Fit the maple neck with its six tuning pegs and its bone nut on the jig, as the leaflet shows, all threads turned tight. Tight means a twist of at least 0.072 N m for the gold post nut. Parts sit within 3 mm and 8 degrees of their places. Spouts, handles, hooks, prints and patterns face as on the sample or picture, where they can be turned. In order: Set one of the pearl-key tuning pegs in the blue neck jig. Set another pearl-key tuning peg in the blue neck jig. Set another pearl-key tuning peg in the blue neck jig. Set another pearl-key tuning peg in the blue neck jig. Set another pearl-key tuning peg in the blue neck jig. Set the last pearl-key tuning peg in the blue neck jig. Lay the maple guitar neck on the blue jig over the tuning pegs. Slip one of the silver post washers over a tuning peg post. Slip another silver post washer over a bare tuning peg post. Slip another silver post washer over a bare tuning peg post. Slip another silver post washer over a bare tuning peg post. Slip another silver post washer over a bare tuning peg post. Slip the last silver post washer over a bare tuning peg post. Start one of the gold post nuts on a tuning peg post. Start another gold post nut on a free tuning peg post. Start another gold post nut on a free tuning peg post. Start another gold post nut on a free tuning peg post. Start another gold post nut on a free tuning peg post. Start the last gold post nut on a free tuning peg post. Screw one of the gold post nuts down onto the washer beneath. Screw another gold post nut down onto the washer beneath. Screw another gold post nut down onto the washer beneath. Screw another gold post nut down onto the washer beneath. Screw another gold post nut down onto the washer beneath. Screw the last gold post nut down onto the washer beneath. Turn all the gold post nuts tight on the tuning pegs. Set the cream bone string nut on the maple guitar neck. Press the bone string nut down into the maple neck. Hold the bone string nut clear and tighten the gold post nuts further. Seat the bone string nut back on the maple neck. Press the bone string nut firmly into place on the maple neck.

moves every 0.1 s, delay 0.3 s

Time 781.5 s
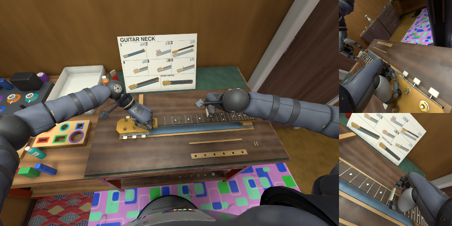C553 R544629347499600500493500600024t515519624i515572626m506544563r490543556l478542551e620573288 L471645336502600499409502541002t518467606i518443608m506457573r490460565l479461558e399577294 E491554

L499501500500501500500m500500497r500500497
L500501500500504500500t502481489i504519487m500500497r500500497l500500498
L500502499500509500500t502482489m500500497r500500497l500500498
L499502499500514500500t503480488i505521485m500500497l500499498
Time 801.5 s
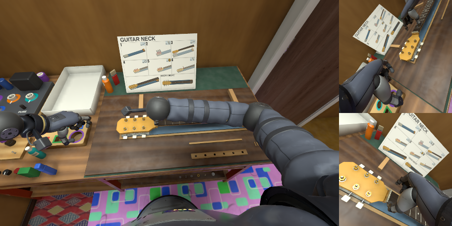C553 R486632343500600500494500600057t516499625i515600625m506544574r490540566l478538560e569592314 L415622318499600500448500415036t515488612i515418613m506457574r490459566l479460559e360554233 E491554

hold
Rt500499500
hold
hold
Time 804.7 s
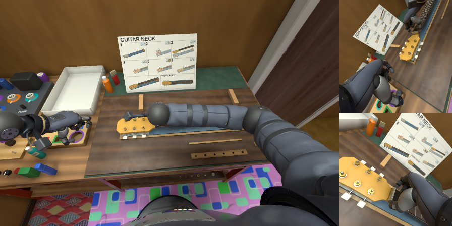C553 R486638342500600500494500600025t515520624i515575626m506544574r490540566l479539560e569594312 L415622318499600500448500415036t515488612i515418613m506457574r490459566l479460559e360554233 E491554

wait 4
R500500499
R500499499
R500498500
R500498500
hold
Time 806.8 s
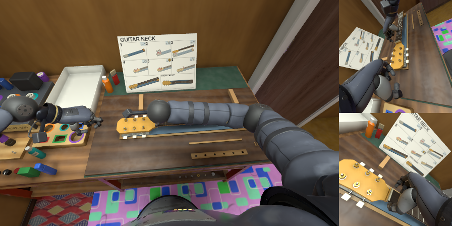C553 R488633342500600500494500600037t515511625i515582626m506544572r490541564l478539558e571592313 L425627326500600500408500460011t518471607i518434608m506457574r490459566l479460559e364559252 E491554

R559484493r500499501e558483484 L523510518500541500500t501495499i501503499m500500499r500500499l500500499
R564491492t500495500i500505500e563481475 L522510518500540500500t500499500i500501500m500500501r500500501l501500500
R565497492t500487500i500513500 L521511517500540500500t500497499i500503499m500500499r500500499l500500499
R563499492t500480499i500520498 L521511517500540500500t500499501i499498501m500500501r500500501l500500501e546505547
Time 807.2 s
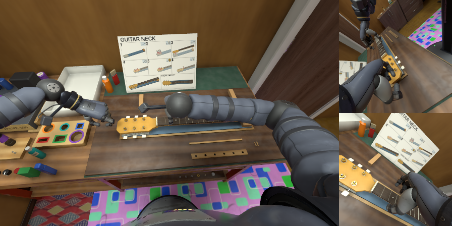C553 R507623339499600501494499600039t515510625i515583626m506544574r490541566l478539559e590586309 L434631333502600500402502519011t517472606i518436607m506456574r490460565l479461559e375566274 E491554

R557500492t500483498i500516497 L520511517500539500500e550502544
R550501493i500509498 L519510517500538500500
R535501495 L517508515500533500500
R521501497 L514507512500526500500
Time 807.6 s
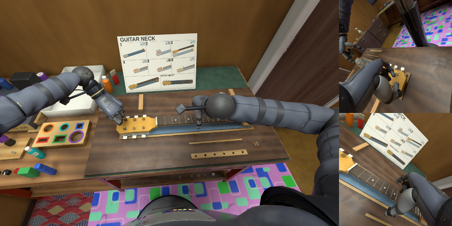C553 R534622336499600501494499600068t515490624i515603624m506544574r490540566l478539559e615576293 L443635341502600498429502570009t518470606i518436608m507457574r490460566l478461559e395569294 E491554

R509501499 L508506508501517500500
L504504504501510500500
L501502502500505500500
hold
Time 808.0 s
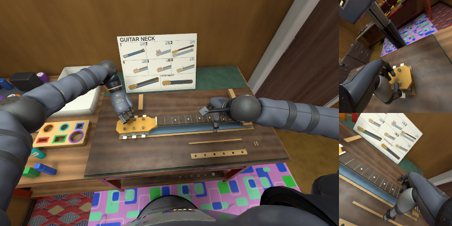C553 R544622334499600500494500600072t515487623i515606623m506544574r490540566l478539559e623570283 L449638346501600498462503592009t518470607i518436608m506457574r490460566l478461560e412570303 E491554

hold
hold
hold
L499507499500497500500
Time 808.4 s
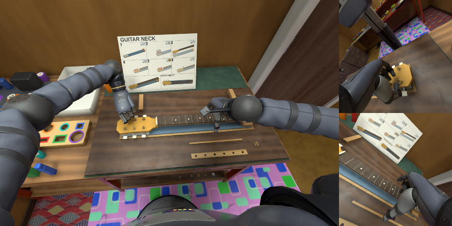C553 R545622334500600500494500600072t515487623i515606623m506544574r490540566l478539559e624570283 L450638346501600498466503594009t518470607i518436608m506457574r490460566l478461560e414570304 E491554

L499512499500496500500
L499515499500497500500
L500514500t500496500i501504500
L500510500t500495500i501505500
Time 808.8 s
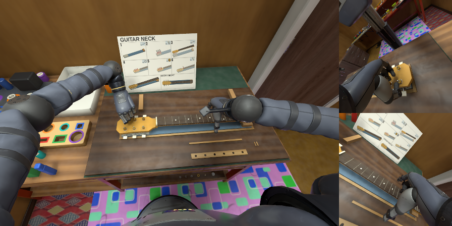C553 R545622334500600500494500600072t515487623i515606623m506544574r490540566l478539559e624570283 L450640346501600497463503593009t518470607i518436608m506457574r490460566l478461560e414572304 E491554

L501505500i501505500
L500502500500501500500t500502500i500505500
Li500505500
Li500501500
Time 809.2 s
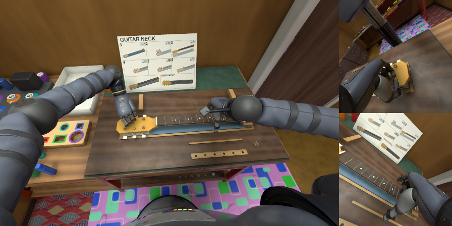C553 R545622334500600500494500600072t515487623i515606623m506544574r490540566l478539559e624570283 L450644346501600498462503592003t518466607i519441608m506457574r490460566l478461560e416574303 E491554

Lt501497498i501503498m500500499r500500499l501500499
L500502501m500500498r500500498l501500498
Lt501495498i501505498m500500497
L500501500501504500500t500495498i501506497r500499498l500499498
L500501500500508500500m500500498r500499498
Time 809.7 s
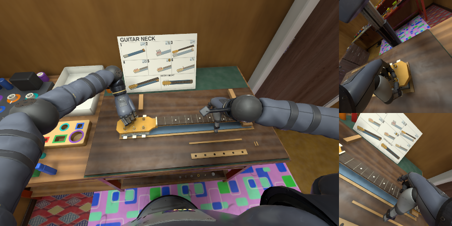C553 R545622334500600500494500600072t515487623i515606623m506544574r490540566l478539559e624570283 L450644346501600498463503593003t518468606i519443608m507457574r490460565l479461559e416574304 E491554

L499501500500513500500t500494498i501507497e509495505
L499501500500517500500t500493497i501508496m500500498r500500498l500500499
L499501499500519500500
L499502500500518500500t500492496i502509495l500500499
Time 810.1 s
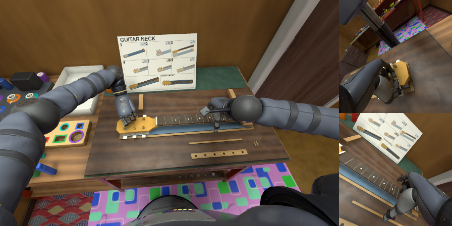C553 R545622334500600500494500600072t515487623i515606623m506544574r490540566l478539559e624570283 L450644346501600498473503596002t518466606i519443608m507456571r490459563l479460557e418573305 E491554

L499502500500518501500
L498502500500518501500t499490495i502511494m500500499
L498502500500515500500
L499502500500511500500t499489495i501513493r500499499l500500499
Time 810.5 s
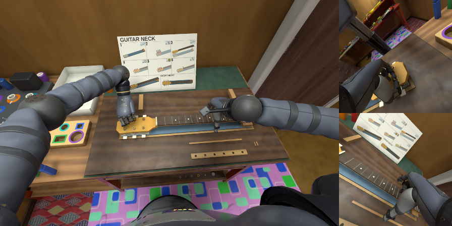C553 R545622334500600500494500600072t515487623i515606623m506544574r490540566l478539559e624570283 L449644346501600498497502600002t520466606i519443608m507457569r490459561l478460556e422572306 E491554

L499502500500506500500
Lt499488494i500514492m500500499
Lt501486493r500500499
Lt502487493i499506497l501499499
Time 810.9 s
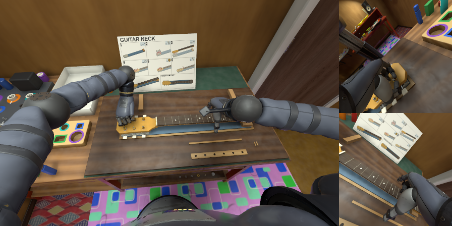C553 R545622334500600500494500600072t515487623i515606623m506544574r490540566l478539559e624570284 L449644346499600498517502599000t519466606i523445608m507457568r490459561l478460555e423571307 E491554

Lt502488494i500507497
L506500497500499500500t501492496i500503498m500500501r500500501l501500501
R502501499 L508500497500498499500t500502500i499492501m500500504r500502503
L508501498500497499500t499508502i498485502m500500505r500502504l500500502
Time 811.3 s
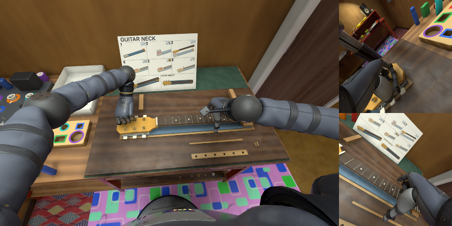C553 R545622334500600500494500600072t515487623i515606623m506544574r490540566l478539559e624570283 L448645346499600498517502599000t518461605i520451605m507457567r490459560l479459554e424571306 E491554

L509500497500496500500t499509502i497484502m500500505l500500502
L509496498500496500500i497486504m500500502r500500502
L508492499500494500500i499494502m499500502r500500502l500500502
R499501500 L508493501500485500500i500500501e497496500
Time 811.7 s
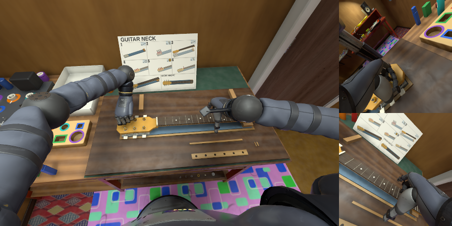C553 R545622334500600500494500600072t515487623i515606623m506544574r490540566l478539559e625570283 L449644346500600498513502599004t518467606i518440606m507457572r491461563l479460556e424572306 E491554

L513498502500474500500i500502500m500500501r499499501e497499499
L520501503500463500500l500501501e493504496
L526501503500455500500e484508492
L529501503500452500500e477507490
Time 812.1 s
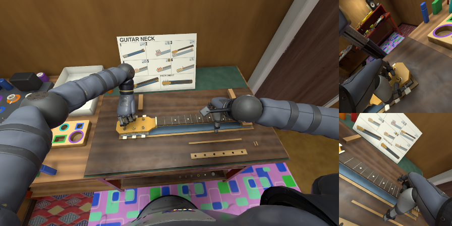C553 R544622334499600500494500600072t515487623i515606623m506544574r490540566l478539559e623570283 L452642346500600498497502600010t517470607i517434608m506457574r491460565l479460558e422571307 E491554

L528501503500452500500l500501501
L524501502500458499500
R500501500 L518502502501467499500
L511506501501480499500
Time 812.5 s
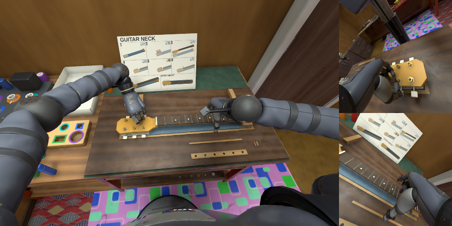C553 R544622334499600500494500600072t515487623i515606623m506544574r490540566l478539559e624570283 L463642347501600498437502578009t517470607i517435608m506457574r490460566l478461559e414574303 E491554

L506510500501491499500t500496500i501505500
L503508501i501506500
L500504501500500500500t500496500i501506500
L500502500t500501500i500506500
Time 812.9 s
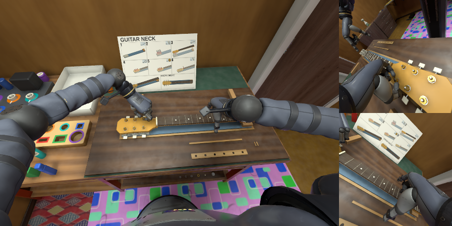C553 R545622334500600500494500600072t515487623i515606623m506544574r490540566l478539559e624570283 L470643348502600499411502546009t517470607i517435608m506457574r490460566l478461560e408577299 E491554

Lt500503500i501506500
Lt501494496i502508495m500500499r500500499l501499499
Lt502484491i503514489m500500497r500500497l501500497
L498502500t503477487i504519484l501500497
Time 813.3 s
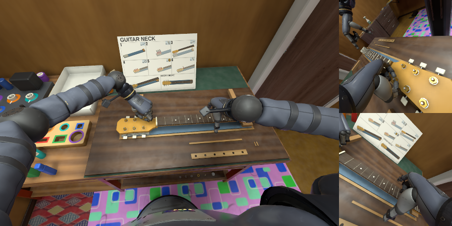C553 R545622334500600500494500600072t515487623i515606623m506544574r490540566l478539559e624570283 L471644348502600499411502545003t517468607i518442609m506457574r490460566l478461560e409577299 E491554

L498501499500501500500t502479487m500500497r500500497l501500497
L499501499500505500500t502477486i504523483m500500497r500500497l501499497
L499501499500510500500m500500497
L499502499500515500500m500500497r500499497l500500498
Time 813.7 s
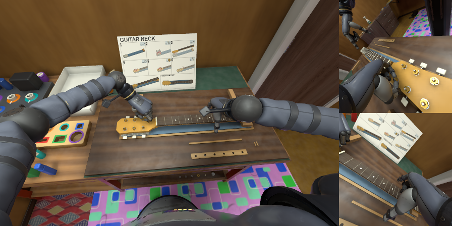C553 R545622334500600500494500600072t515487623i515606623m506544574r490540566l478539559e624570283 L471644348502600499411502546002t518466606i519442609m507457571r490460563l479461556e409577299 E491554

L499502499500520500500i505523482m500500497l500500498e520495510
L499502498500522500500
L498502498500522501500m500500497r500499497l500499498
L498502497500523501500
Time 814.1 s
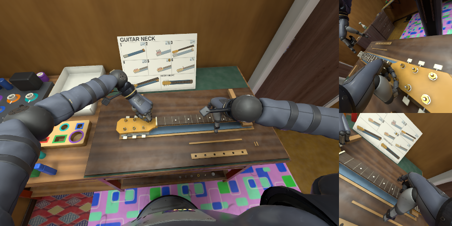C553 R545622334500600500494500600072t515487623i515606623m506544574r490540566l478539559e624570283 L471644348502600499420503559002t519466606i518442609m507457568r490459560l479460554e415576302 E491554

L498502497500522500500
L498502498500518500500m500499498r500499499l500499499
L498502498500513501500
L498502498500508501500
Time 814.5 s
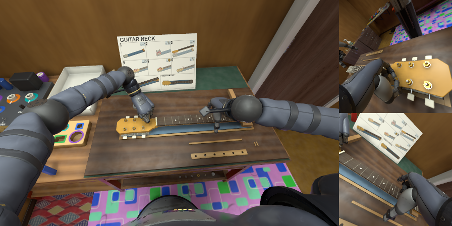C553 R545622334500600500494500600072t515487623i515606623m506544574r490540566l478539559e624570283 L470644348502600498443502582002t520466607i518442609m507457564r490458557l478459552e424575305 E491554

hold
hold
L498502499500499500500t499482490i504519487
L499502500500497500500t499494497i501507496
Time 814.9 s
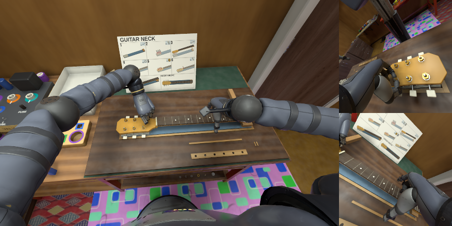C553 R545622334499600500494500600072t515487623i515606623m506544574r490540566l478539559e623570283 L470644347501600498456502590002t520466607i518442609m507456563r490458556l478458551e428575306 E491554

L499502500500497500500t500501500i500499500
L500501500500496500500t500502500i500498500
L500501501500491500500t501504500i500496500
L500501501500486500500t500505502i499496500e485499497
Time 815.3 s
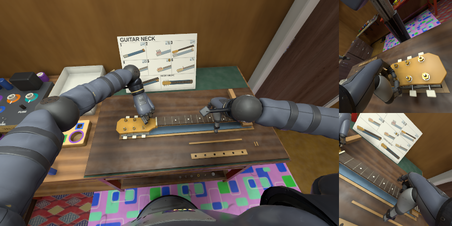C553 R545622334499600500494500600072t515487623i515606623m506544574r490540566l478539559e624570283 L470644348501600498454502589003t520466607i518442609m507456563r490458556l478458551e427575306 E491554

L500501500500479500500t499504500i499494499m500501505r500500503l500501504
L499501500500473500500t498500499m500501506r500501504l500501503
L499501500500476499500t498499499i500498499m500500506r500500505l501502506
L500500500500482499500i500501499m500500506r500501505l500500503
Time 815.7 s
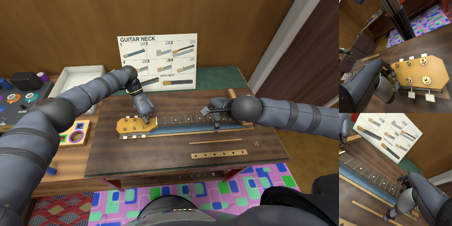C553 R545622334499600500494500600072t515487623i515606623m506544574r490540566l478539559e624570283 L470644348501600499436502577010t520471608i518437609m507456564r490458557l478459552e421575305 E491554

L501500501500491500500t499500500m500500505r500500503l500500503
L500501501500497500500m500500504r500500502l500500502
Lr500500502
hold
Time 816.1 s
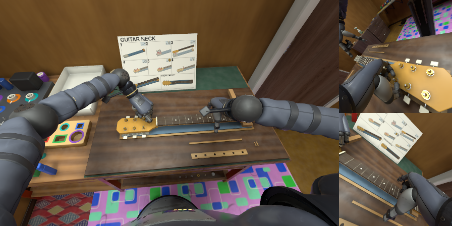C553 R545622334500600500494500600072t515487623i515606623m506544574r490540566l478539559e624570283 L470644348502600499418502557010t518471607i517435608m507457571r490459563l478460557e413577301 E491554

Lr500501501l501500501
Lr500501501
hold
L501501499500497500500l500501501
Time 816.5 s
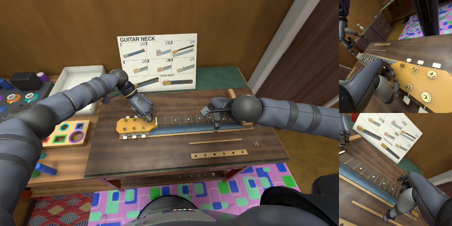C553 R545622334500600500494500600072t515487623i515606623m506544574r490540566l478539559e624570283 L470644348502600499418502557010t518471606i518435608m507457574r490459565l478460558e413577301 E491554

L501501499500493500500
L500501499500492500500e490497496
L500501499500493500500t500496500i501504500
L500501500500496500500t500495500i501505500
